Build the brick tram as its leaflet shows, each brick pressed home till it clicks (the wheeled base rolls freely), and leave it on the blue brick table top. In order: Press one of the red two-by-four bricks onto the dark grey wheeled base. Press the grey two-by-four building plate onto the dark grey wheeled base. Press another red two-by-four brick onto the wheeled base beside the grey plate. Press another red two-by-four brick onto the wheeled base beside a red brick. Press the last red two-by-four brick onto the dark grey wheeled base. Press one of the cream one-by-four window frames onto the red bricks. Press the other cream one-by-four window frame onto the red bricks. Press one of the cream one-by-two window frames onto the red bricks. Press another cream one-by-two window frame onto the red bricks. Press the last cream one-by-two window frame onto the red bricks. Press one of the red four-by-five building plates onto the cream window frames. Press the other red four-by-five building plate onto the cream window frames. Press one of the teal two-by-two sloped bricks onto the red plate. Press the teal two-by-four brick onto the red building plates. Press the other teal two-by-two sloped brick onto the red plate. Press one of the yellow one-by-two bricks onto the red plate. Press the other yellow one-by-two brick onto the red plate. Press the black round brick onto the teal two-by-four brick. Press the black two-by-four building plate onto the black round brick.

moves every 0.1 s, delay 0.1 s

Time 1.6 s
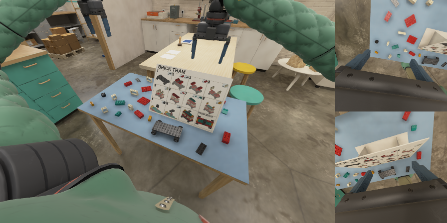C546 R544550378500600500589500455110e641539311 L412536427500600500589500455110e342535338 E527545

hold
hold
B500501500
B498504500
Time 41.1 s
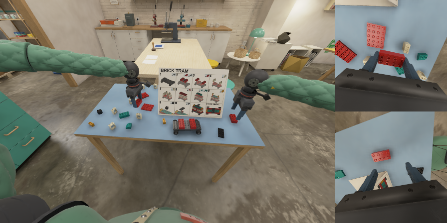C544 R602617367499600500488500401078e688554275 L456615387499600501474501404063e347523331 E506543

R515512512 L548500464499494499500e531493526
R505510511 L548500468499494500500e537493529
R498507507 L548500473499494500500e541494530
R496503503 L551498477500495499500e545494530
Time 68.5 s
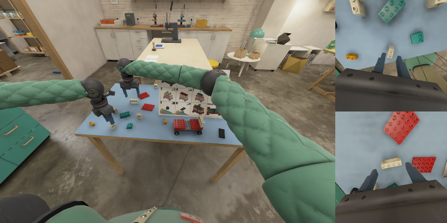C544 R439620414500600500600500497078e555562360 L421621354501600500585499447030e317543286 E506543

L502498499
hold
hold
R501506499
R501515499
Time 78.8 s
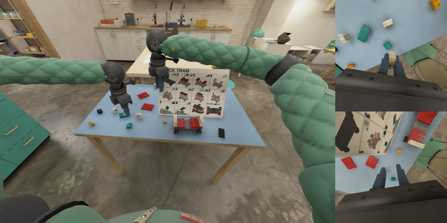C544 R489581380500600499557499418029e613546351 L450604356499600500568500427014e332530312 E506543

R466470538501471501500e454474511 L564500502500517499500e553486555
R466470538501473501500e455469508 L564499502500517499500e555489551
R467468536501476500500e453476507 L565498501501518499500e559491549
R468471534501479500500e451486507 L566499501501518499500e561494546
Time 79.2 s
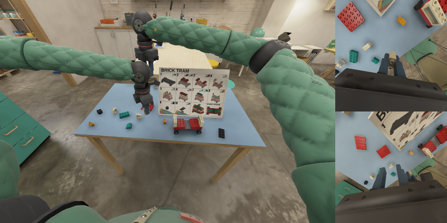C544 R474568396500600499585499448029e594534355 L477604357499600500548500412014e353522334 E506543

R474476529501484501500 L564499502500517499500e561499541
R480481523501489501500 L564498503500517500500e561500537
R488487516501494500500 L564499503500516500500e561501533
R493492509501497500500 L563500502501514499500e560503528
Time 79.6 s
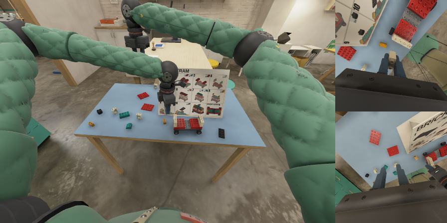C544 R463559408500600499594500467029e577528357 L504604358499600500525500403014e380518352 E506543

R496495503 L561502501501513499500e558506525
L554506501500511499500e552511521
R501498499501500500500 L545510501500508500500
L536515501500505500500
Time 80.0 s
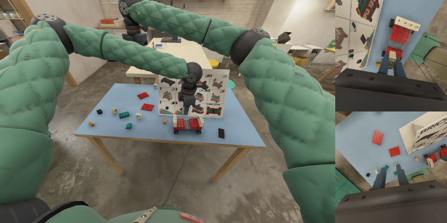C544 R461558410500600499595500469029e573527357 L527607359499600500507500400014e404519362 E506543

L525519501501504499500
L516521501
L507518500
L503513499500500500500e506510503
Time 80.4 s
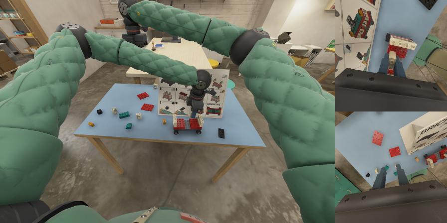C544 R461558410500600500595500469029e573527357 L537615360500600500502500400014e416524367 E506543

L501506499e502507502
L501501499e501505501
Le501505501
hold
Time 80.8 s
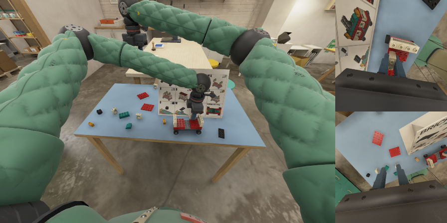C544 R461558410500600500595500469029e573527357 L537618360500600500502500400014e417525367 E506543

hold
hold
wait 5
L501501501
L501503502500501500500
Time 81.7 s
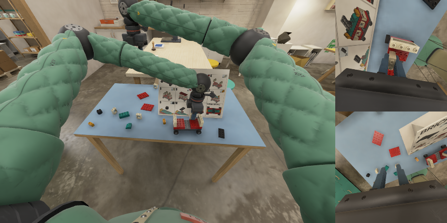C544 R461558410500600500595500469029e573527357 L537618360500600500502500400014e418525367 E506543

L501504502
L501503500
L501503499
L501502498
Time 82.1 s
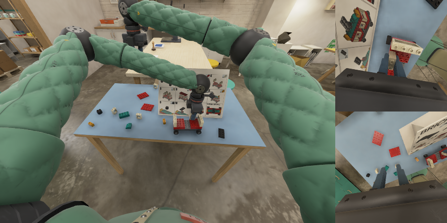C544 R461558410500600500595500469029e573527357 L537620361500600500501500400014e418527367 E506543

L501504498
L501506498
L501506498
hold
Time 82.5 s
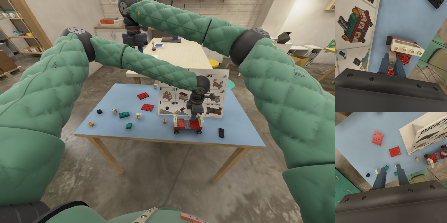C544 R461558410500600500595500469029e573527357 L537621361500600501501501400014e418527368 E506543

hold
L500504499
L500503499
L500500499
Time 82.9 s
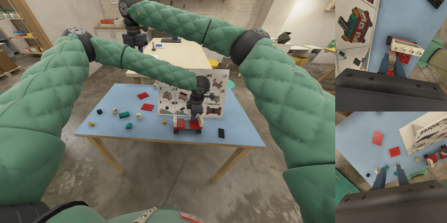C544 R461558410500600500595500469029e573527357 L537621361500600501501501400014e418528368 E506543

L500499499500500500510
hold
hold
hold
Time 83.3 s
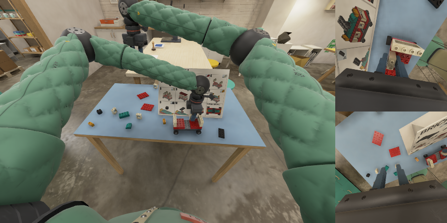C544 R461558410500600500595500469029e573527357 L537621361500600500501500400024e418528368 E506543

L501494498
L501487498
L501478499
L500471499e497489497
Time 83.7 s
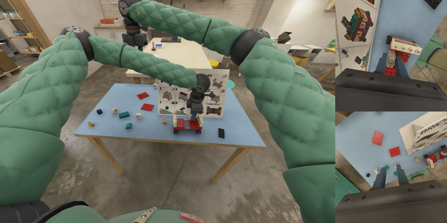C544 R461558410500600500595500469029e573527357 L537618361500600500501500400024e417527367 E506543

L494471500500500500505e490487495
L483478502
L469485504500501500500
L456489506500502500500
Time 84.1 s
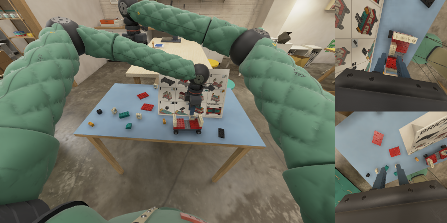C544 R461558410500600500595500469029e573527357 L532607362500600501501501400029e412520365 E506543

L446493507500502501500e447505485
L442496507500502501500e444505481
L440497508500503501500e442506477
L440498507500504500500e444511474
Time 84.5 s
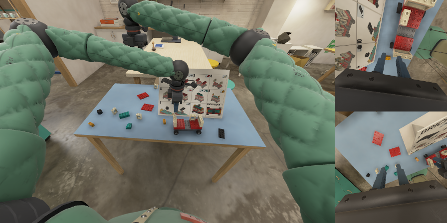C544 R461558410500600500595500469029e573527357 L509606365500600501498501400029e391521358 E506543

L442498509500503500500e446511472
L443499512500503501500e451511472
L444499515500503501500e453512471
L446498518500504501500e457513471
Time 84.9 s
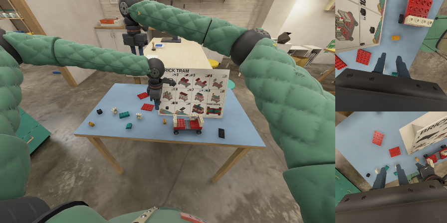C544 R462558410500600500595500469029e574527357 L484605370500600501493501400029e367523345 E506543

L449499522500504501500e463513473
L451499525500504501500e468512475
L454498528500503500500e476510479
L455498532500503500500
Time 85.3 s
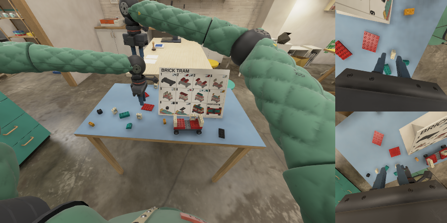C544 R462558410500600500595500469029e575527357 L463606380500600500487500401029e350527333 E506543

L454498536500504501500
L456498537500504501500
L455498540501504500500e492507492
L456498540501504500500e494505494
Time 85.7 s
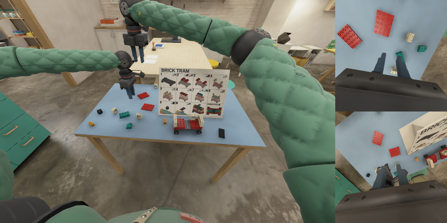C544 R462558410500600500595500469029e575527357 L443605396500600499482500402029e342531325 E506543

L456498540501504501500e497506498
L456498539500504501500e499508501
L455498540500503501500e501506503
L457499539501503500500e504505506
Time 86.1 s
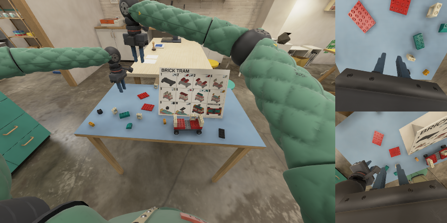C544 R462558410500600500595500469029e575527357 L424605413500600499476499403029e339533321 E506543

L457499539501503500500e505505507
L455498540501503501500e508506511
L455498540501503501500e511506515
L458500539501503500500e513506517
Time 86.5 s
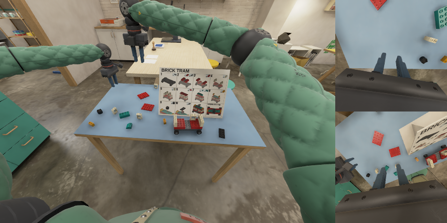C544 R462558410500600500595500469029e575527357 L405605430500600500471500404029e339534322 E506543

L461504536501503500500e515509520
L464507532e516510521
L472511525501501501500e515511519
L481515518501501501500e515511519
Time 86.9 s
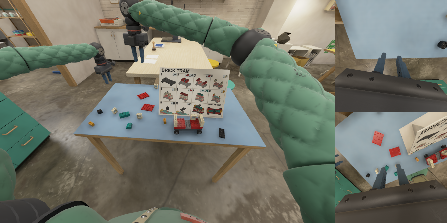C544 R462558410500600500595500469029e575527357 L388608445501600499468500405029e342536326 E506543

L489516511
L495512505
L499507501
hold
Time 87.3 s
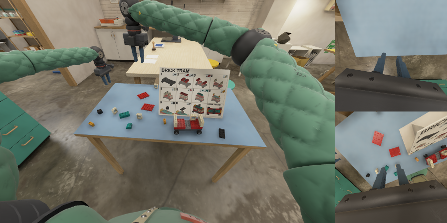C544 R463558410500600500595500469029e575527356 L383615449500600500467500405029e344539328 E506543

L501499499
hold
hold
R496504496 L501490499
R489510493 L502482499
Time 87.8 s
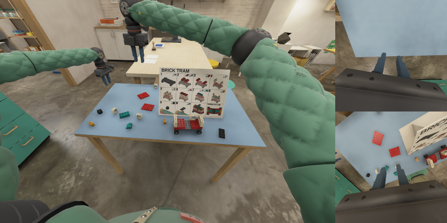C544 R462558410500600500595500469029e575527357 L383615449500600500467500405029e344539329 E506543

R479521489 L505472498
R471529485 L508467498e509491508
R465535482 L513466498e511489510
R462537482 L517468497
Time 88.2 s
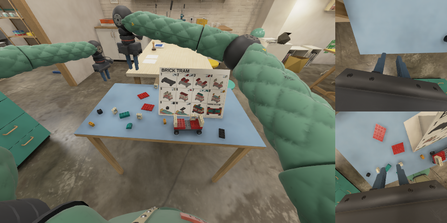C544 R452569405500600500595500469029e570531358 L385604449500600500468500405029e344536328 E506543

R462538482 L522473496
R461539481 L525476497
R462538481 L529481496
R462539481 L533485495e516495515
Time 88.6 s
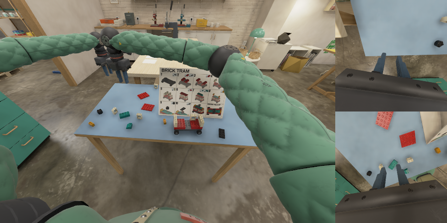C544 R436586398500600500595499469029e558539359 L395594448500600500468500405029e347532329 E506543

R463539481 L540490495e518495516
R465540482 L548492494e521498520
R470540485 L554496493e523499521
R474539487 L557498493e525499522
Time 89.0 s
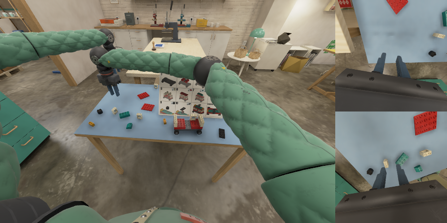C544 R420603391501600500595499469029e544548358 L412591446500600500468500405029e352528333 E506543

R482536490 L557499493e527499523
R489529493 L553500493e526501522
R495521496 L544501494e523503519
R498512498 L534501495e519506516
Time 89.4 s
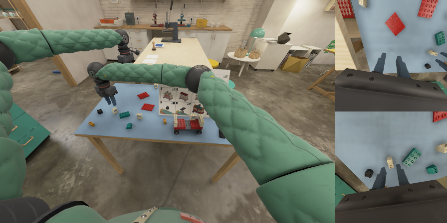C544 R413618387501600500595499469029e536557357 L435591444499600500468500405029e360526340 E506543

L522502496e514507512
R500500499 L513503497e511506510
L506501498
L503499499
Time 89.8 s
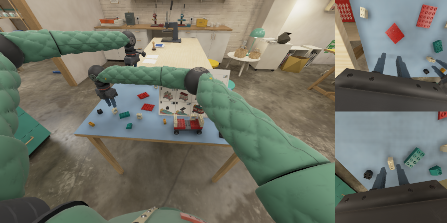C544 R412621387500600500595500469029e535559357 L443593443500600500468500405029e364526344 E506543

hold
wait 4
L500497499
hold
hold
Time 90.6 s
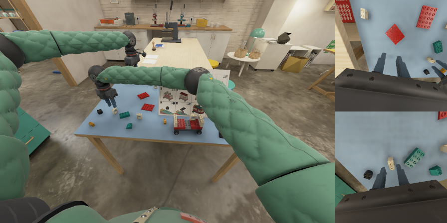C544 R412621387500600500595500469029e535559357 L443593443500600500467500405029e365526344 E506543

hold
R501506499
R501514499
R501523498500499500500
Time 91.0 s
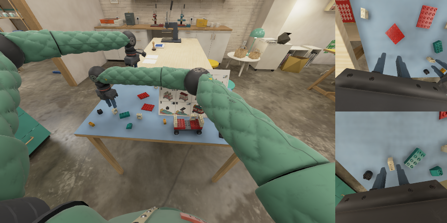C544 R412623387500600500595500469029e535559357 L443593443500600500467500405029e365526344 E506543

R501526498501499501500
R501522499
R501514499
R500505499500500500500
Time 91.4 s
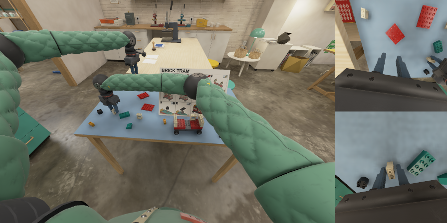C544 R412633387500600500595500470029e535565356 L443593443500600500467500405029e365526344 E506543

hold
hold
R501498499500500500471
hold
hold
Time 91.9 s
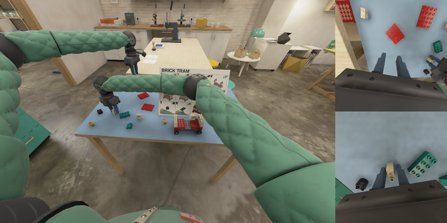C544 R412634387500600500595500470029e535566356 L443593443500600500467500405029e365526344 E506543

hold
hold
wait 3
R501489498
R502479498
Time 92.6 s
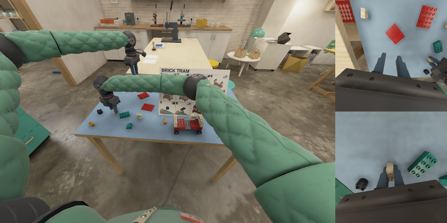C544 R412634387500600500595500470014e535566356 L443593443500600500467500405029e365526344 E506543

R504467498
R507460497
R512458496500503500500
R517463495500505500500
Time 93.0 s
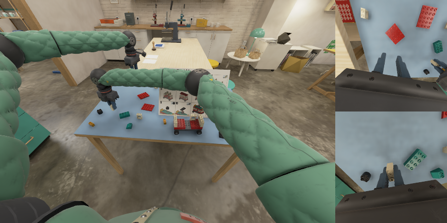C544 R414622386500600500595500470014e537559357 L443593443500600500467500405029e365526344 E506543

R522469493500506500500
R525474491500507500500
R530480490499508500500
R535484489499509500500 L501498498
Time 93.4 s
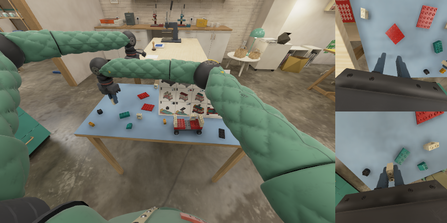C544 R422609384499600501592501462014e546552359 L443593443500600500467500405029e364526344 E506543

R542489487499511500500e537505503
R549492484500513500500
R557496482500516500500
R560499481499518499500
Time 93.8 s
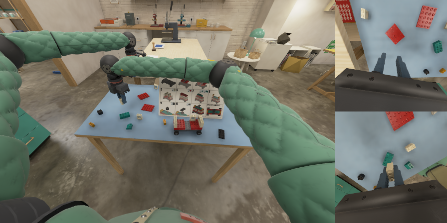C544 R439606379499600501585501448014e564552360 L443594443500600500468500405029e364526344 E506543

R562500481499519499500
R561499480499520500500
R563499480499521500500
R563499480499521500500
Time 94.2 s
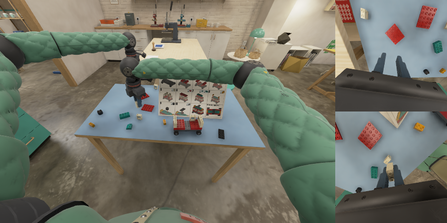C544 R464606372499600501568501427014e589552357 L443594443500600500467500405029e364527344 E506543

R562500480499520499500
R562500481499520499500
R563500480500520500500
R562499480500519500500e558501472 Le508505506
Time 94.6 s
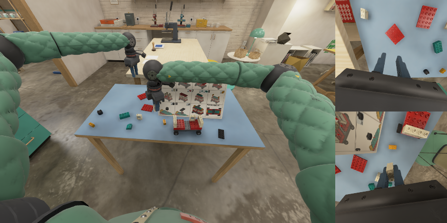C544 R489606364500600500543501410014e615553350 L442594443500600500467500405029e363527344 E506543

R564500480499518500500e559500467
R562500481499517499500
R557502482499515499500
R551505484499512500500
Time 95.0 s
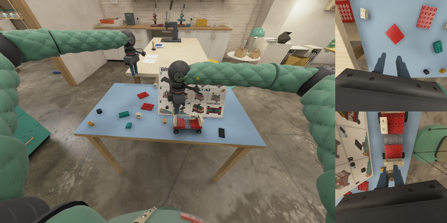C544 R515604356499600501518501402014e639550336 L442592443500600500468500405029e363525344 E506543

R543511486500509500500
R537515489500507500500
R525519492500504499500
R516522494e513512488
